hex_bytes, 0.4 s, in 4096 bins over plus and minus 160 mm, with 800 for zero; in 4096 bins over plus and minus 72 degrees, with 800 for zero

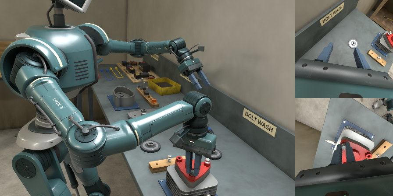R 156 478 646, 5 100 -2, -85 6 52, 12. L 254 357 1078, 54 71 -46, -65 1 -76, 60. Base. Camera 606, 2 37 93, 100 -5 0

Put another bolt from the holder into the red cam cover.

80B80580C8017F849AC7A800800800800800800747800800800
